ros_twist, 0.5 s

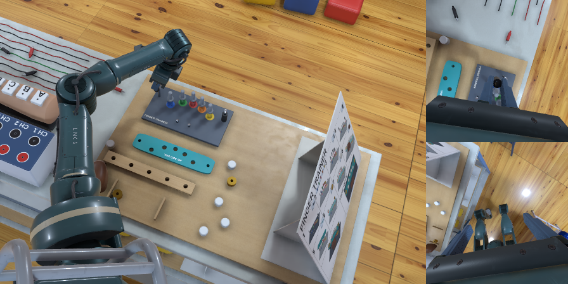R 335 -109 328, 0 0 -100, 0 -100 0, 110. L 317 696 130, -25 18 -95, 59 81 0, 16. Base. Camera 150 -115 1217, 21 45 -87, 95 -31 7

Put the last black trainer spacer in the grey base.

right_twist: {linear: {x: 0.000, y: 0.000, z: 0.000}, angular: {x: 0.00, y: 0.00, z: 0.00}}
right_gripper: {position: 0.110}
left_twist: {linear: {x: 0.015, y: 0.044, z: 0.006}, angular: {x: 0.00, y: 0.00, z: -0.12}}
left_gripper: {position: 0.000}
cmd_vel: {linear: {x: 0.000, y: 0.000}, angular: {z: 0.000}}
